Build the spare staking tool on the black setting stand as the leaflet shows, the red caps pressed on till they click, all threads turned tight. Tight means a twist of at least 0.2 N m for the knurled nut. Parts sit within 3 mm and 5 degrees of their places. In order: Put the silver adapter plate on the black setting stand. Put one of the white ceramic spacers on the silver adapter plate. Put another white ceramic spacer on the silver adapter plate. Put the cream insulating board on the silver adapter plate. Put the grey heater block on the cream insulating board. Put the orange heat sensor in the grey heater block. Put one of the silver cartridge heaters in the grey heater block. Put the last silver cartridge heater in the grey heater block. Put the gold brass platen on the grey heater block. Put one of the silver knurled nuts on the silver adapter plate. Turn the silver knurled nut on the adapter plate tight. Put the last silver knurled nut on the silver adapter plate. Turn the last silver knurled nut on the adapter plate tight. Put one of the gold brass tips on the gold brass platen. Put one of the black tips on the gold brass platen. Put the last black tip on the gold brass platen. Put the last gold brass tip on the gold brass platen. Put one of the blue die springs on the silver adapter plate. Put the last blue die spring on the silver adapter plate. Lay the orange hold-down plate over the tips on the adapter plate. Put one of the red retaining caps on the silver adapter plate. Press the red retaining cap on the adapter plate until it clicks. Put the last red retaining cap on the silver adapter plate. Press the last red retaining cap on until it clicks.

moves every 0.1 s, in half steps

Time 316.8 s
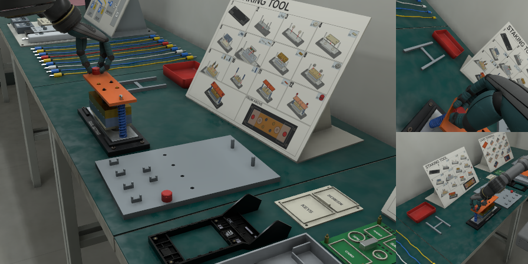C525 R440582504500600500589500545009t512528604i517547604m504552605e437523414

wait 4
Rt501506499i500497500m500496499
Rt500502500i500499500m500498500
Rt500499500i500500499m500501500
Rt500499500i500501500
Rt500498500i500502500m500502500
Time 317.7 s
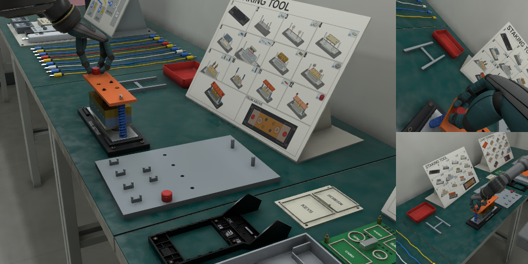C525 R440582504500600500589500545011t512526604i518548605m504553605e437523414

Rt500498500i500503500m500502500
Rt500495500i500507500m500505500
Ri500508500
Rm500503500
hold
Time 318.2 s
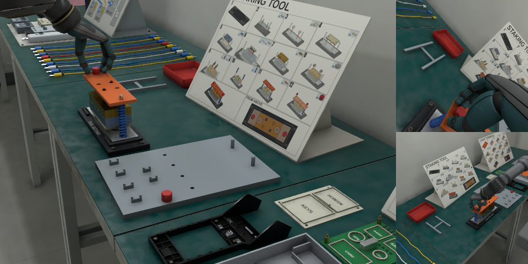C525 R440582504500600500589500545023t512522604i518556605m504558605e437523414

R502498501
R502492499
R502484499
R505480497i500501500
R506478500499500502500
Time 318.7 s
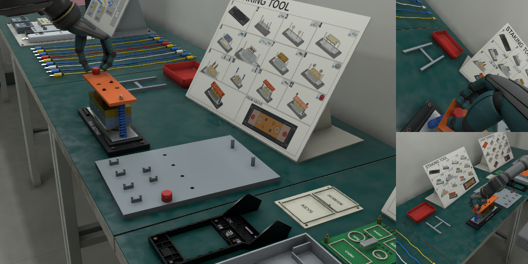C525 R440580504500600500589500545024t512521604i518557605m504558605e437523414

R514482502
R522488504
R524494503
R524500503
R516506503
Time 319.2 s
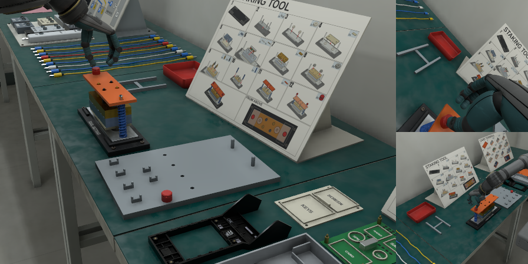C525 R444578505499600500589501545024t512521604i518558605m504558605e436522413

R508510502
R502510501
R502512499t501500500
R502514499
R502512499
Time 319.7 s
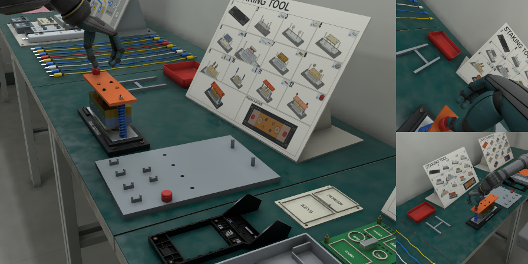C525 R445578505499600500589501545024t512521604i518558605m504558605e436522414

R502506501t501499501
R502496501
hold
R500496500
hold
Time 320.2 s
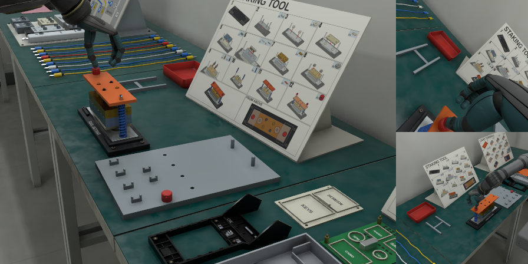C525 R445578505499600500589501545025t513520605i518558605m504558605e436522414

hold
hold
R505480489e496498484
R512462474i500501500m500501500e490496468
R525458441e478496433
R538466411e463500404
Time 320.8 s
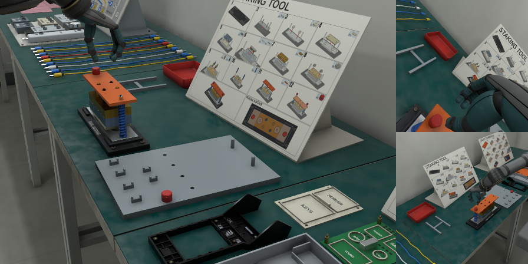C525 R447573501499600500589501545026t513520605i518559605m504559605e435521409

R549484387e448508385
R552498378e436516382
R553510376e428522390
R553518376e420524396
R553522376e415526407
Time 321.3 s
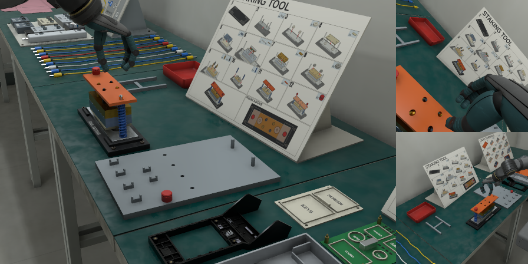C525 R457573476499600500589501545026t513520605i518559605m504559605e422524385

R553524376501500498500e413528421
R553526376e412528431
R554528376e418524445
R554528378e423520455
R554526378e433518466
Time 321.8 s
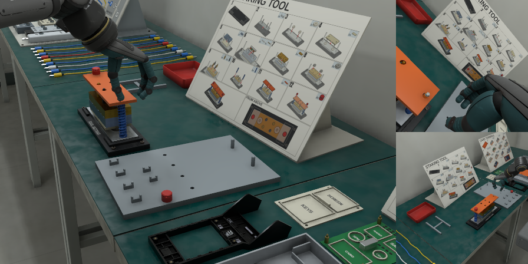C525 R469578450500600501589500545026t513520605i518559605m504559605e404530370

R552526378e439522472
R553526376e448520479
R553528376e457524483
R551532380e468526489
R549548389e483532495
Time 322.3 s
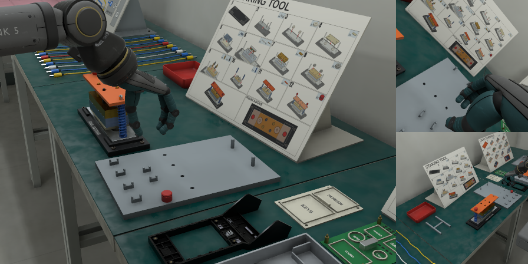C525 R479583427500600501589500545026t513520605i518559605m504559605e393535365

R543566402e488534497
R530574432498500499500e498538501
R518568459
R509546484
hold
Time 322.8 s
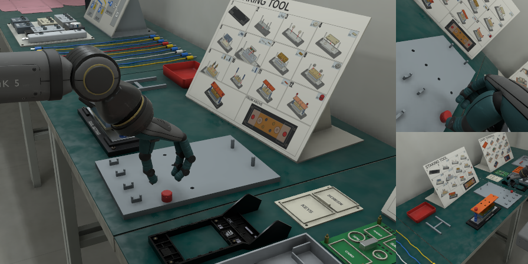C525 R486597410500600501589500545026t513520605i518559605m504559605e392542366

hold
hold
hold
hold
R500512500
R500526500
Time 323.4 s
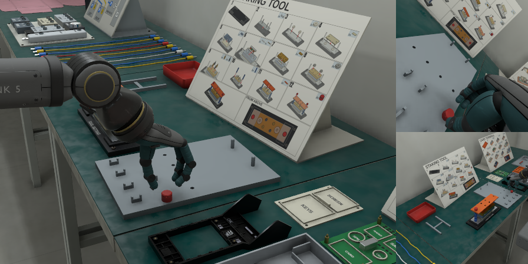C525 R486599410500600500589500545026t513520605i518559605m504559605e392542366

R500534500
R501534502
R501522502
hold
hold
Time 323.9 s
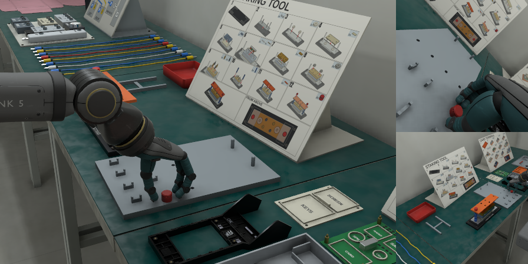C525 R486604410500600500589500545026t513520605i518559605m504559605e393544366

Rt500505499i500499500m500497500
R500500500t500507499i500496500m500495500
Rm500495500
Ri500496500m500495500
Rt499503500i500496500m500495500
Ri500496500m500495500
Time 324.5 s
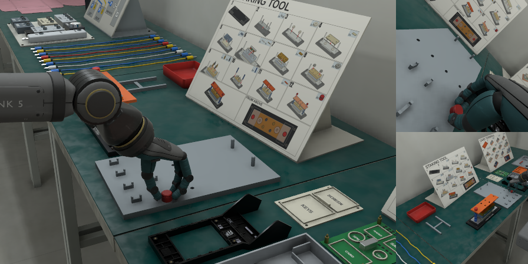C525 R486605410500600500589500545014t513526604i518554605m504553606e393544366

Rt500498500i500496500m500500499
Rt500498500i500496500m500501499
Rt500504499i500499500m500498499
Rt501510498i500498499m500496499
Rt501508498i500500499
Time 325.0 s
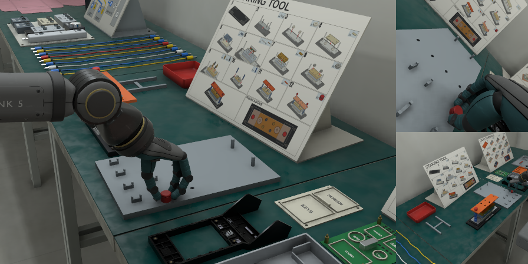C525 R486605410500600500589500545013t513525604i518551605m503551605e393544366

Rt500505499m500498500
Ri500498499m500497499
Rt499505499i500496499
hold
hold
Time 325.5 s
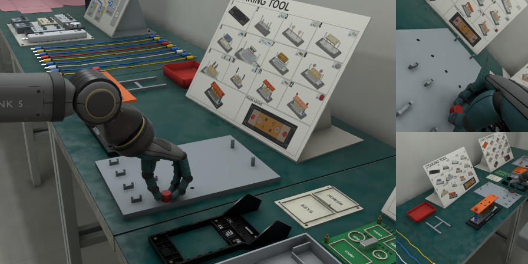C525 R486605410500600500589500545012t513527604i518552605m503551605e393544366

R498478508t500506498e500496500
R493454519e497484497
R480430546e495468494
R468420574e499462496
R455422597e508460500
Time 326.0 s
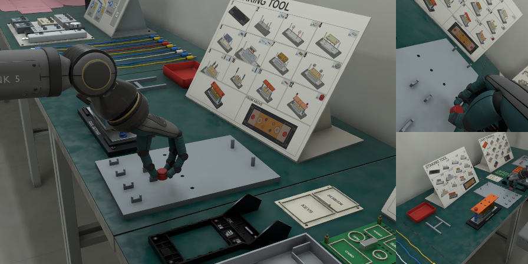C525 R483595416500600500589500545011t513527604i518552605m503551605e392540365

R449430610t500506498m501496499e518462503
R448436616t500507498i499496499e530464511
R447438618t500508498e536468512
R447442620e548468520
R445446619499500502500m500495498e559470527
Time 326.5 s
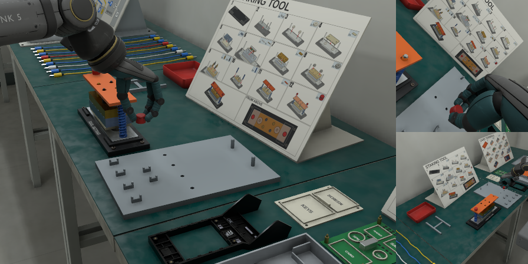C525 R472581440500600500589500545011t513528604i518552605m504551606e398532367

R444454621e569468536
R447466618e573474542
R456494595500500500500
R468516568
R483522537
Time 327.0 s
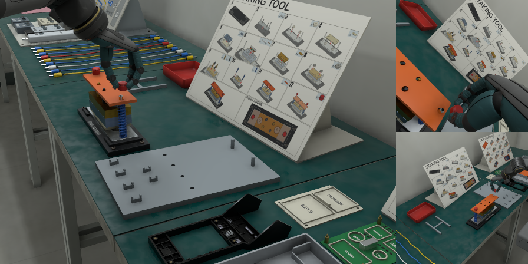C525 R462576462500600499589500545011t513528604i517552605m503551605e411528375

hold
hold
hold
hold
R500502500
R500508500
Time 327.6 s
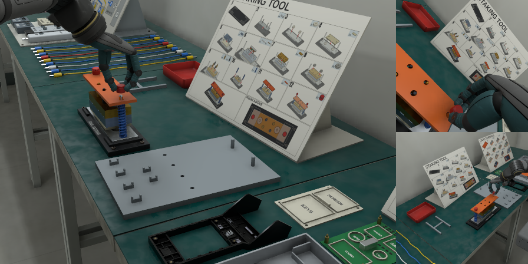C525 R461578464500600500589500545011t513528604i517552605m503551605e413528376

R500512500502498501500
R500512500
R500512500
R500512500
R500512500
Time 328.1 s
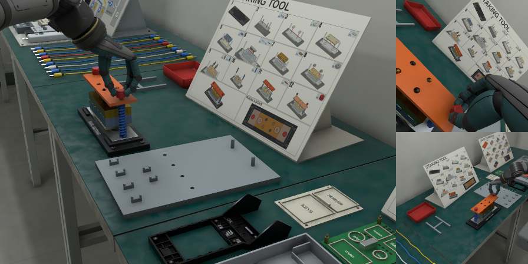C525 R460581464500600500589500546011t513528604i517552605m503550605e413529376

R500510500
R500510500
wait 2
R502500501
hold
Rt499508498m500495498
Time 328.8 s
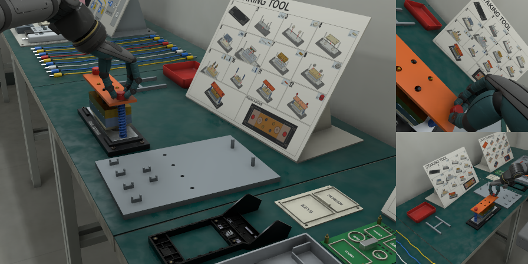C525 R460581464500600500589500546011t513528604i517551605m503550605e413529376

hold
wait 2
Rt499506498i500498499m501497498
Rt500502500i500499500m500499500
Rt500499500i500501500m500501500
Rt500499500i500502500m500501500
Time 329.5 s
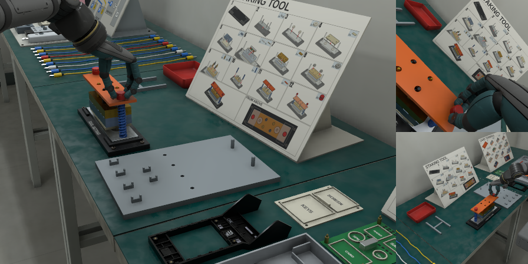C525 R461581464500600500589500546013t513526605i518552605m503551605e413529376

Rt500498500i500502500m500502500
R499500502t500498500i500503500m500503500
Rt500495500i500505500m500507500
Ri500503500
Ri500502500m500504500
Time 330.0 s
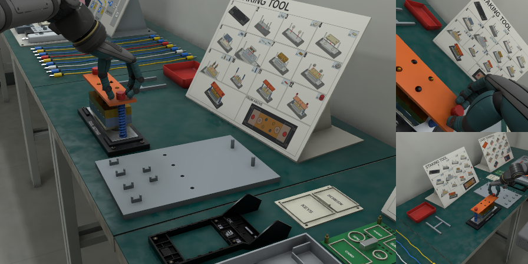C525 R460582464500600500589500546023t513521605i518557605m503558605e413529376

hold
R502498501
R502492499
R502484499499500498500
R502480499
R506480502
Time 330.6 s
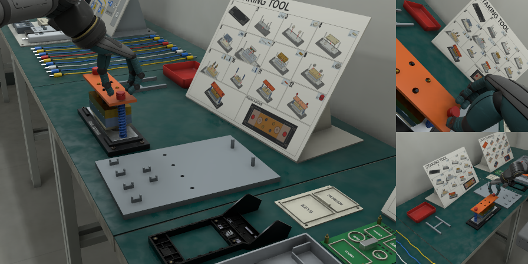C525 R461579464501600500589499546024t513521605i518557605m503558605e413528376

R515484506
R521490508
R522498510
R521502508
R513506506
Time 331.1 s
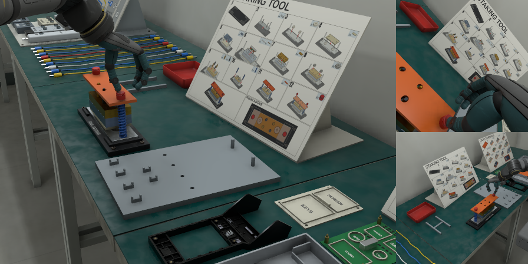C525 R464578466501600500589500546024t513521605i518557605m503558605e415527378

R508510502
R502512501
R502514501
hold
R502512501
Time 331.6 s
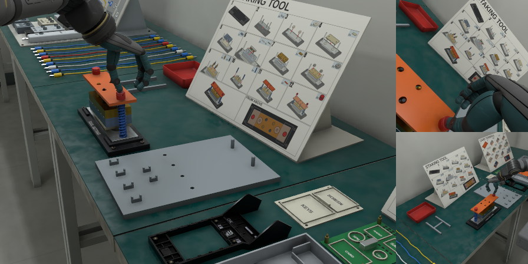C525 R465578466501600500589500546025t513520604i518557605m503558605e415527378

R502504501t500501500
R502498501
R500496500
R500496500
hold
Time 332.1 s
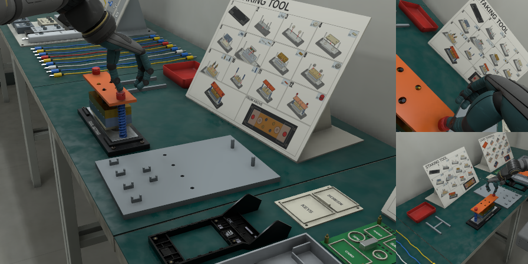C525 R465578466501600500589500546024t513521604i518557605m503558605e415527378

hold
hold
R501480498
R502460494e493492496
R506446473e477490485
R509448446499502502500t500497500i500504500m500503500e458498467
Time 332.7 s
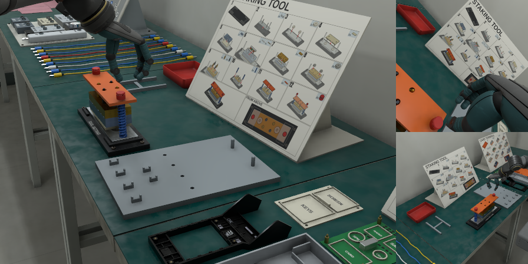C525 R465572463501600500589499546024t513521604i518557605m503558605e414526377

R512466414t500491500i500509500m500509500
R513484398t500490500i500510500m500509500
R514498402
R510500422
R508502452
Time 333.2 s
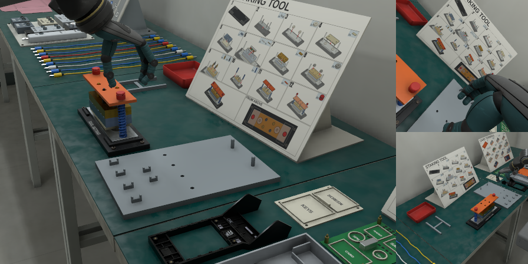C525 R468569445500600500589500545044t513511604i518568605m503567605e400528368

hold
hold
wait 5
R501500502
hold
hold
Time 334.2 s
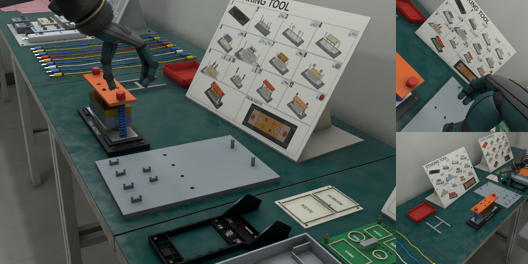C525 R468569443500600500589500545044t513511604i518568605m503567605e398528368

hold
hold
hold
hold
hold
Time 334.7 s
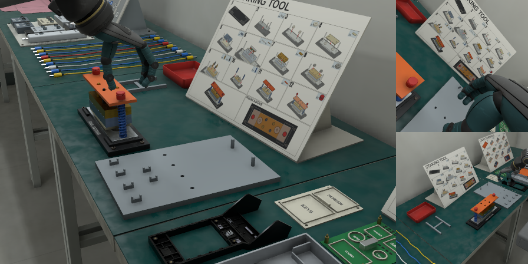C525 R468569443500600500589500545044t513511604i518568605m503567605e398528368

hold
hold
hold
hold
hold
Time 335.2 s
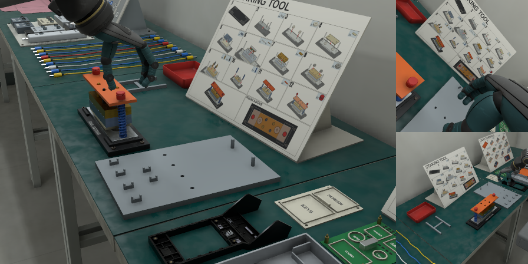C525 R468569443500600500589500545044t513511604i518568605m503567605e398528368

done
